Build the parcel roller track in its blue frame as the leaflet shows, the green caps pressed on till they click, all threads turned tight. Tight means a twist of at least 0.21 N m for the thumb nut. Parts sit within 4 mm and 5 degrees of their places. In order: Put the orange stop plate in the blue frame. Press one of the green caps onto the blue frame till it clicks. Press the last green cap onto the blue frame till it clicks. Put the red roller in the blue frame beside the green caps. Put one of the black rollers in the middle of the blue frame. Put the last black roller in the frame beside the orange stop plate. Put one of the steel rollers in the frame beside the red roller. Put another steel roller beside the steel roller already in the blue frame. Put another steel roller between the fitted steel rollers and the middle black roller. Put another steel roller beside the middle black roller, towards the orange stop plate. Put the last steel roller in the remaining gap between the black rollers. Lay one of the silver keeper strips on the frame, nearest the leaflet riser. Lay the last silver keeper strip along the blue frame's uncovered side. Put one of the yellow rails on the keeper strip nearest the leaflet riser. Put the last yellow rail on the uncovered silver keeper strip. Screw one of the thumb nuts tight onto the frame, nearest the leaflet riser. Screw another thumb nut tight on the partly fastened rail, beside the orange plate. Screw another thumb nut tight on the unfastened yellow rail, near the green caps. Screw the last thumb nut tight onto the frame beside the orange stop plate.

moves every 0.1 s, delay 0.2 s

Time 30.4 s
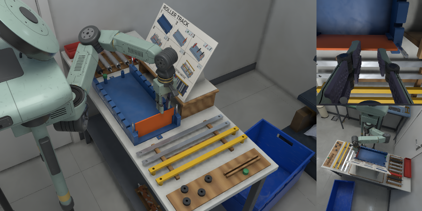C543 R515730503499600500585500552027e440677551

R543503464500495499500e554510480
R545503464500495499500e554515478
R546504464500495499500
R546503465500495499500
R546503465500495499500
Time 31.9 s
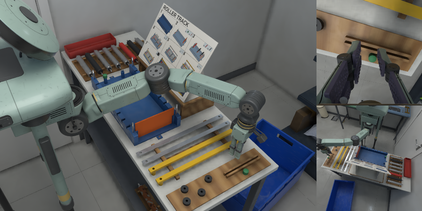C543 R585736448499600500568501573027e508685492

R511525495
R505520500
R502511502
hold
hold
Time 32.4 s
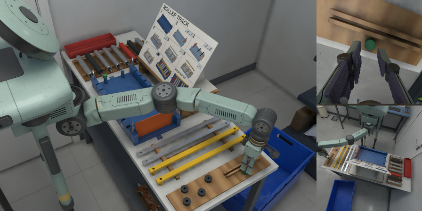C543 R595747441500600500565501576027e513694478

hold
hold
R500508500
R500515500500499501500
R500517500
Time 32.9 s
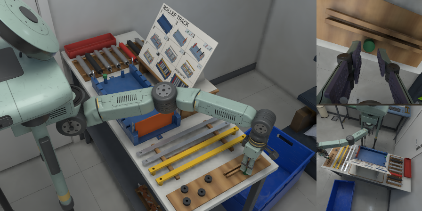C543 R595749441500600500565500576027e513694479

R500514500
R500510501
R500506501
hold
R500501499
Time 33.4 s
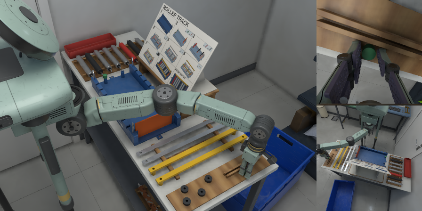C543 R595756441499600500565501576027e513697479

R500500500501500500483
hold
R500500500
hold
hold
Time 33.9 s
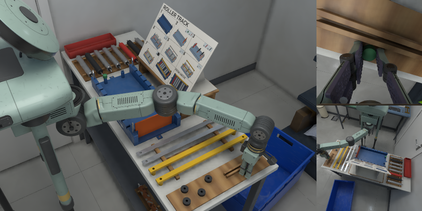C543 R595756441499600500565500576021e513698479

hold
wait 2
R500486500
R498472502
R491461508499500499500
R482463516
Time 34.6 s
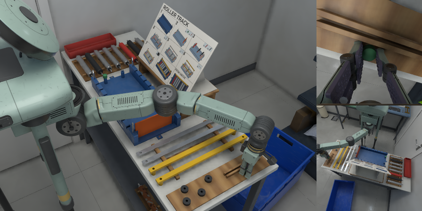C543 R595755441499600501565500576020e513697479

R471470526e484474548
R463478533
R459487536
R458491537
R458494537
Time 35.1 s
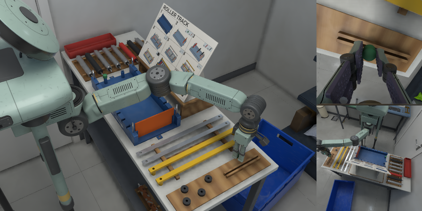C543 R584739451501600500565499576020e506685497

R457494538
R458495537
R458495537
R458494537
R457494538
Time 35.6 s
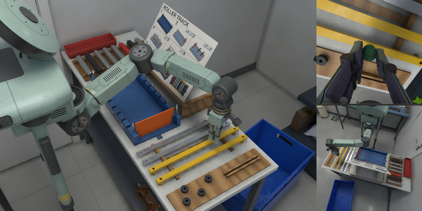C543 R565735468501600500565499576020e489679523

R457494537e460508535
R458494537e460514533
R459495537
R458495538
R458494537
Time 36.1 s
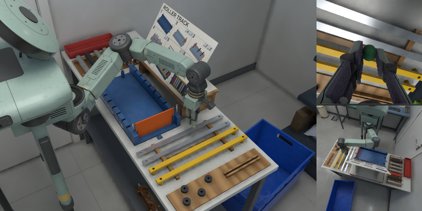C543 R541732489501600500565500576020e468679542

R457494538
R457494537
R458494537e446497509
R458494537e445498506
R458494538
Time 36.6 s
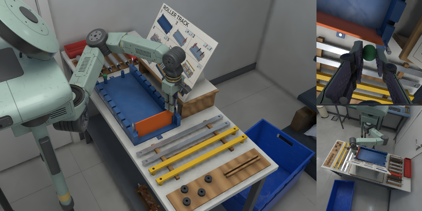C543 R520728508501600500565500576020e441681552

R458495538
R458496538
R459500536
R462506533e454504492
R470516527
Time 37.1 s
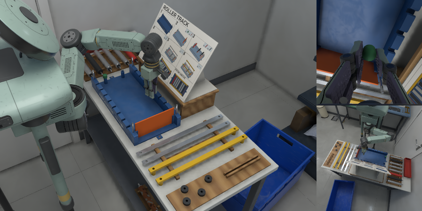C543 R498726527501600500565500576020e413683554

R479522518
R489523510
R496518505
R499510501
hold
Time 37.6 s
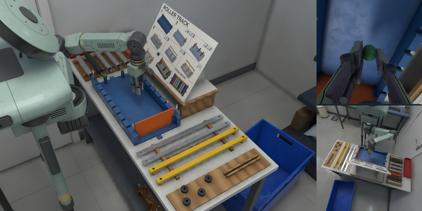C543 R484733538500600499565500576020e396689551

hold
hold
B500502500
B500506500
B501513500
B502520500
